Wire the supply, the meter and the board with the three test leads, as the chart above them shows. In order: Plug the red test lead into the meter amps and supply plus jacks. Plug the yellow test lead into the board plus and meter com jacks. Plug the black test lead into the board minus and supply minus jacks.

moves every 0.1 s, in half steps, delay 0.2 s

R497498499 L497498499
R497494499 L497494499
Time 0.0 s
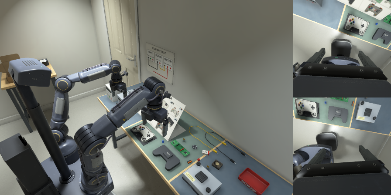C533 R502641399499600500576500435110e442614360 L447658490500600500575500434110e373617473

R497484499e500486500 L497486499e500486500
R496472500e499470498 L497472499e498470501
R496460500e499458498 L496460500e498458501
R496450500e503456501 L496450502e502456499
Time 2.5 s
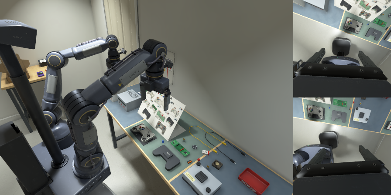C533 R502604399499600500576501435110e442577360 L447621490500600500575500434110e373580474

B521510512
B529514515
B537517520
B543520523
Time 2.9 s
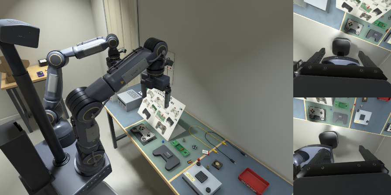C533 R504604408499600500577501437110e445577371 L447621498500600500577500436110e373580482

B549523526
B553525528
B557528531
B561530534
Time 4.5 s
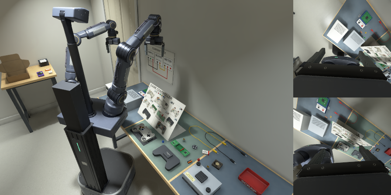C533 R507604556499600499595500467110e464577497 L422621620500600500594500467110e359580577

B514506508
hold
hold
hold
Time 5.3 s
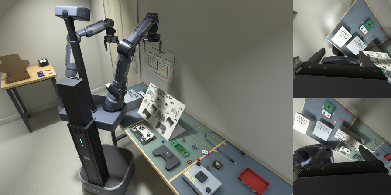C533 R505604565499600500595501470110e464577506 L419621628500600500595500469110e357580583

hold
hold
hold
R499508503500498500460 L504502498498496496460
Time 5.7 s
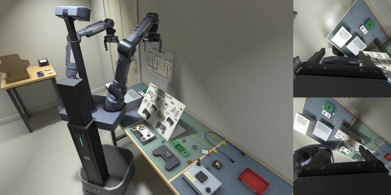C533 R505604565499600500595501470110e464577506 L419621628500600500595500469110e357580583

R500522509503494501460 L514508496497492493460
R503550523505486502460 L534520494493482488460
R506576534508478503500 L554532490488472481460
R508596544509474505460 L568538490481464476460
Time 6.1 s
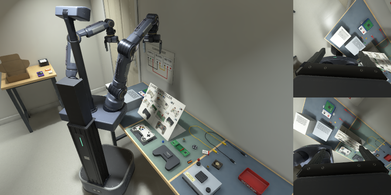C533 R505608567499600501596501473106e464577506 L421622627503600498596496474095e357580584

R508606549511472504460 L573542488477460473461
R508610549511470504460 L577542486475460474500
R508610549512470503469 L579542486472460475500
R511610550512472502500 L580542487470460476500
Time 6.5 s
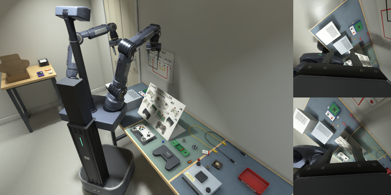C533 R508632578494600507600506495042e466577510 L438632625525596486597476506034e360582588

R511610550512470502500 L578542488468462477500
R509612551513470501500 L578540488466462478500
R509610551513470501500 L578540488464464478500
R509608551513472501500 L578540488463466479500
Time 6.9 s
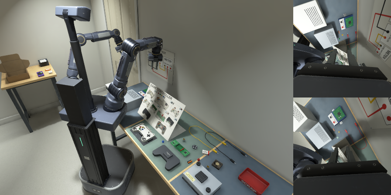C533 R510653588490599513599508515025e473579518 L453640623543587475588467535034e365586593

R511608550513472501500 L576540489461468480500
R511608545514472498500 L573538488460470483500
R509612535514474498500 L571538489460472483500
R506612515513478499500 L565536489463476485500
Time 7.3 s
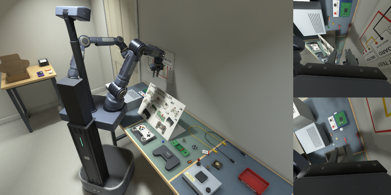C533 R513680600485597520592506539025e484585530 L472650621563569465569472567034e371593600

R506612493508482499500 L557536491464480487500
R504612474506486499500 L552534490467484488500
R503612462506490498500 L547534493471486489500
R503604457506492498500 L541532495474488491500
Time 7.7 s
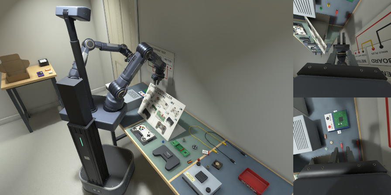C533 R515705600482595524586503551025e494594537 L486658619574553459555487582034e376603607

R502590464506492498500 L535526496475490493500
R500560476 L522516495482494495500
R498534486502498499500 L511510495489496496500
R499512492
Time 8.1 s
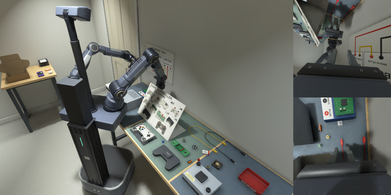C533 R515723593482595527583500556025e504604537 L493664618579543456549498587034e381611611

L499500498
R497498499500500500500
hold
hold
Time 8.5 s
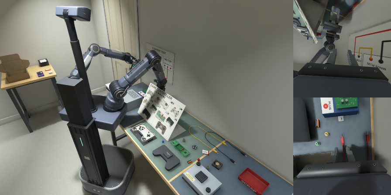C533 R516726592482595527583500556025e505605537 L495665618580540456548500588034e381612612

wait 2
R497496499 L494496496
R497494499
R497496497 L495496498
hold
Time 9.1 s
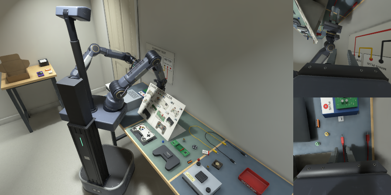C533 R515726592482595527583500556025e505605537 L494664618580540456548500588034e381612612

hold
R496502502
R496506506
R492516512
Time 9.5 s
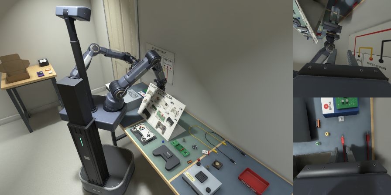C533 R515726592482595527583500556025e505605537 L494664618580540456548500588034e381612612

R489526516
R488534518500498500500
R486538519
R489534516
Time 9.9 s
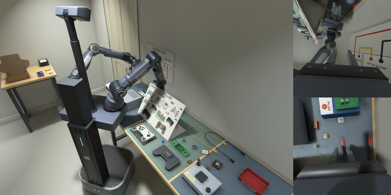C533 R514731595481595527583500557025e507609541 L494664618580540456548500588034e381612612

R491530510
R493522505
R494516502
R496508502
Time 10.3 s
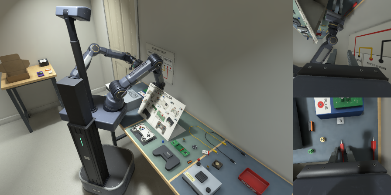C533 R512738598481595527582500557025e509615545 L494664618580540456548500588034e381612612

R496504502
hold
hold
R497498499500500500475
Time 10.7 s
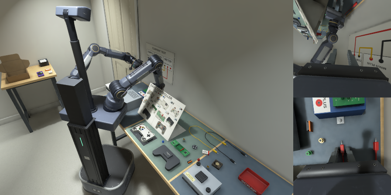C533 R512740598481595527582500557025e509616545 L494664618580540456548500588034e381612612

hold
hold
hold
hold
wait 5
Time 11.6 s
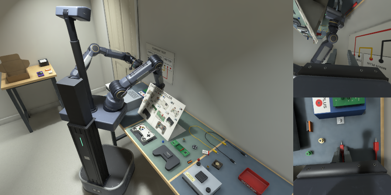C533 R512740598481595527582500557011e509616546 L494664618580540456548500588034e381612612

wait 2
R499492498
R499486498
R497474499
R497464499
R498450496
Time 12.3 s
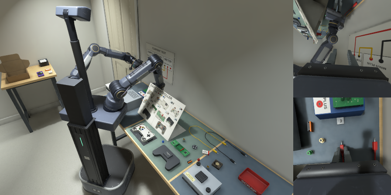C533 R512737598481595527582500557011e509614545 L494664618580540456548500588034e381612612

R501438493 L497500499
R510424487500502500500 L498504496
R517410479502504499500 L498506496
R523396473502506499500 L498506494
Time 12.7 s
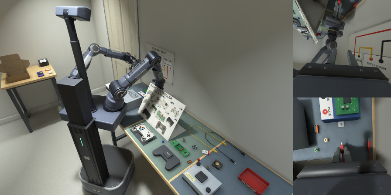C533 R514723597482595527583500556011e504605540 L494665618580540456548500588034e381612612

R524388470502506499500 L499508494
R526386469502506499500 L499510494
R529386470502504499500 L500510496
R529386470502504499500 L500508496
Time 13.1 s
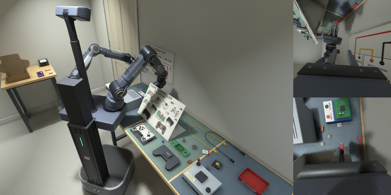C533 R519702591484594529585498553011e494592529 L495667617580540456548500588034e381613612

R528386468500506500500 L500508496
R526386469500506500500 L499510494
R525388472502506499500 L499510494
R524386474504508498500 L499514494
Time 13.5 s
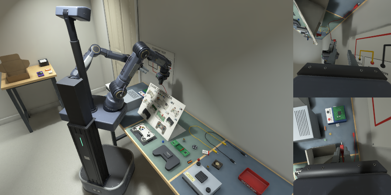C533 R526675584486594531587497549011e483584520 L495670616580540456548500588034e382614613

R520388480504512498500 L500518491
R514386496508522499500 L503530488
R507382512514534496500 L508542483
R500384526518542497500 L511554480
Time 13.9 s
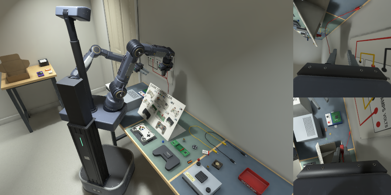C533 R530651582491593537593494537011e474580515 L496675614580541456548500588034e383616614

R497380534522548499500 L512560477
R496382537524548500500 L510562478
R496382537527546501500 L512562477
R495378535529546503500 L512564477
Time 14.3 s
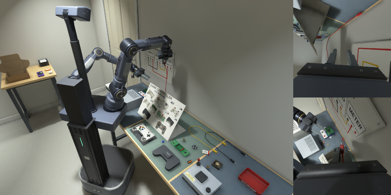C533 R530626589507586551600490502011e466577510 L499688610580540456548500588034e387624616

R495378535530546504500 L512564477
R495380535531544506500 L510564478502500499500
R495382535531542506500 L510562478
R495386533531538506500 L510558478
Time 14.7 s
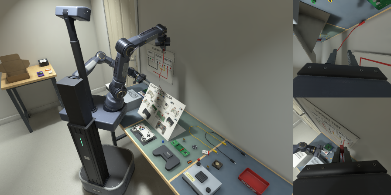C533 R530604596521575562596496472011e461576506 L502701606580540456548500588034e391634617

R494400527531532506500 L509550481
R495434518522522506500 L505532487
R495458509514512503500 L503520492
R497482503
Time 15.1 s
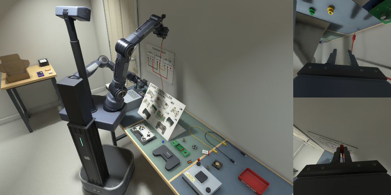C533 R530584602534563569587508451011e461576506 L504712602580541456548500588034e394642617

hold
R497500497500500500500
L497498497
R497498497
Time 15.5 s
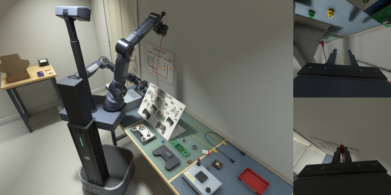C533 R530582602535562571586510449011e461576506 L505712602580541456548500588034e395643617

hold
hold
hold
hold
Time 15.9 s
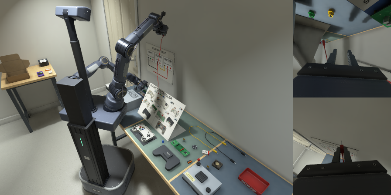C533 R530582602535562570586510449011e461576506 L505713602580541456548500588034e395643617

hold
hold
hold
hold
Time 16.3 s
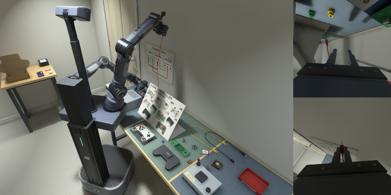C533 R530582602535562570586510449011e461576506 L505713602580541456548500588034e395643617

hold
hold
hold
hold
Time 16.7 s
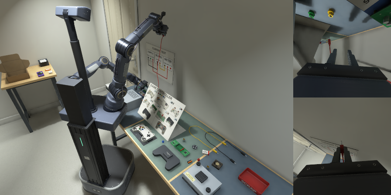C533 R530582602535562570586510449011e461576506 L505713602580541456548500588034e395643617

hold
hold
hold
hold
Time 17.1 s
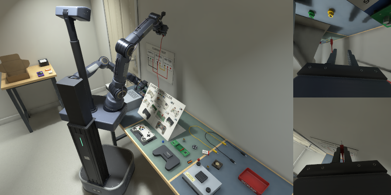C533 R530582602535562570586510449011e461576506 L505713602580541456548500588034e395643617

hold
hold
hold
hold
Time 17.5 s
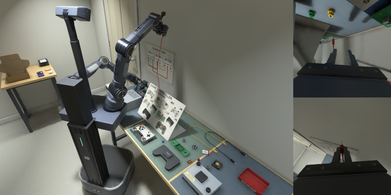C533 R530582602535562570586510449011e461576506 L505713602580541456548500588034e395643617

hold
hold
hold
hold
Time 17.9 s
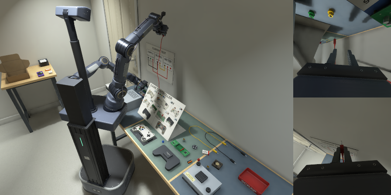C533 R530582602535562570586510449011e461576506 L505713602580541456548500588034e395643617

hold
hold
hold
hold
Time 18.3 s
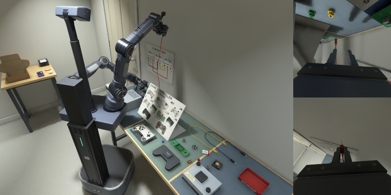C533 R530582602535562570586510449011e461576506 L505713602580541456548500588034e395643617

hold
hold
hold
hold
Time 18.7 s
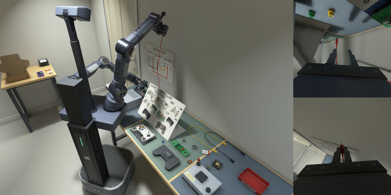C533 R530582602535562570586510449011e461576506 L505713602580541456548500588034e395643617

hold
hold
hold
hold
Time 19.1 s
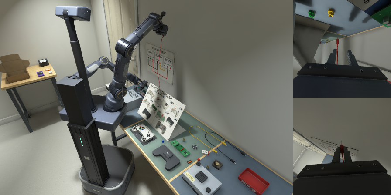C533 R530582602535562570586510449011e461576506 L505713602580541456548500588034e395643617

hold
hold
hold
hold
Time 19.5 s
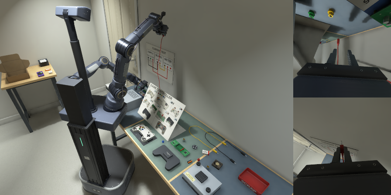C533 R530582602535562570586510449011e461576506 L505713602580541456548500588034e395643617

hold
hold
hold
hold
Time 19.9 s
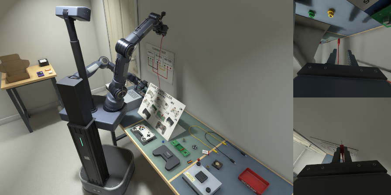C533 R530582602535562570586510449011e461576506 L505713602580541456548500588034e395643617

hold
hold
hold
hold
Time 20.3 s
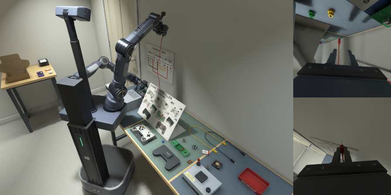C533 R530582602535562570586510449011e461576506 L505713602580541456548500588034e395643617

hold
hold
hold
hold
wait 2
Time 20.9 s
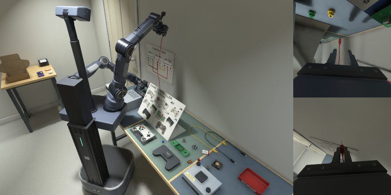C533 R530582602535562570586510449011e461576506 L505713602580541456548500588034e395643617

L504502494
L513508486
L530520469
L544530457
L554536453
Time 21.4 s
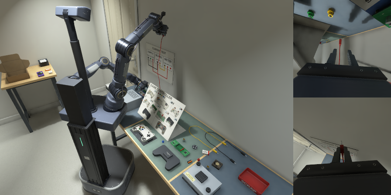C533 R530582602535562570586510449011e461576506 L508715599580541456548500588034e398645615

L552534458
L546528465
L535518476
L521510484
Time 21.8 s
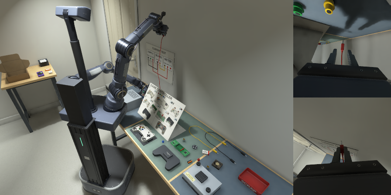C533 R530582602535562570586510449011e461576506 L518722590580541456548500588034e408655606

L509504492
L503500497
hold
hold
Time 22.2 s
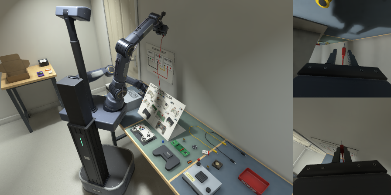C533 R530582602535562570586510449011e461576506 L523724588580541456548500588034e411658602

L497496499500500500466
hold
hold
hold
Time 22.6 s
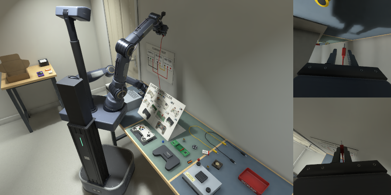C533 R530582602535562570586510449011e461576506 L523724588580541456548500588026e411658602

hold
hold
hold
hold
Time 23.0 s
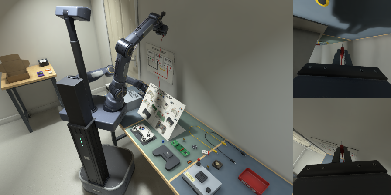C533 R530582602535562570586510449011e461576506 L523724588580541456548500588011e411658602

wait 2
R495500498 L497494499
R493504494 L497488499
R489510490499502503500 L499474498
R485516485500502504500 L497462499502500499500
R478524484500502504500 L494452502506500498500
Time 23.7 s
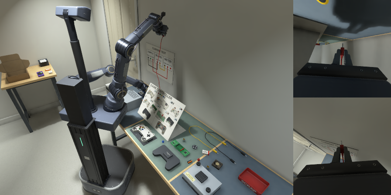C533 R529583602535562570586510449011e460576505 L523723588580541456548500588011e410656603

R472532481501502506500e468496486 L490448502511502500500
R461544486498502510500 L479444507523506499500
R452554490497502512500 L469442509539510499500
R444564496497504514500 L461442515548512499500
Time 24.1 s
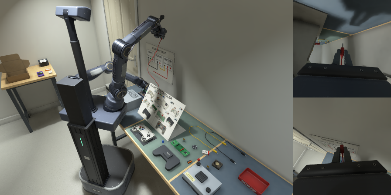C533 R525589599533564570584514447011e454575502 L522713588580543458549494587011e408644604

R439570496498504516500 L456440515554514498500
R436572497496504517500 L454438515556518500500
R435572496496504517500 L453438516556520504500
R437572495496506517500 L453438518555522507500
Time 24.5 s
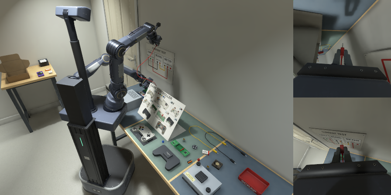C533 R513603598528568568581522445011e447575497 L514701592577555468556464575011e402624603

R439570494496506517500 L453440516555522507500
R443566494496504515500 L452442514553524507500
R447562488497504514500 L446448512552526510500
R459550476497506514500 L439462509551526513500
